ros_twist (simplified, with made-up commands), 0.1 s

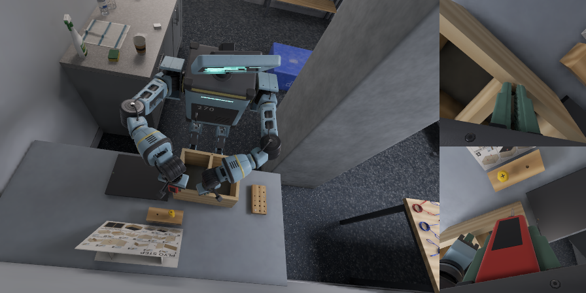R 562 -143 1144, -1 -1 -100, -17 -98 1, 42. L 520 13 968, 1 1 -100, 46 -89 0, 6. Base. Camera 847 -61 2058, -49 10 -87, -7 99 15

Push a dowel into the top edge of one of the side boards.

right_twist: {linear: {x: 0.000, y: 0.000, z: 0.000}, angular: {x: 0.00, y: 0.00, z: 0.00}}
right_gripper: {position: 0.032}
left_twist: {linear: {x: -0.004, y: 0.000, z: -0.049}, angular: {x: 0.00, y: 0.00, z: 0.00}}
left_gripper: {position: 0.000}
cmd_vel: {linear: {x: 0.000, y: 0.000}, angular: {z: 0.00}}
